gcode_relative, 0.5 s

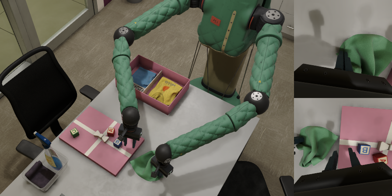R 1020 -60 857, 16 5 -99, 30 -95 0, 34. L 1038 141 774, 7 -3 -100, -18 -98 2, 2. Base. Camera 1670 474 2324, -51 -34 -79, -56 83 1

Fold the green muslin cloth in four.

T1 G91 G1 X14.4 Y25.8 Z-8.3
T2 G91 G1 X-1.5 Y3.7 Z7.5 A-6.7 B0.9 C0.0 S0.0
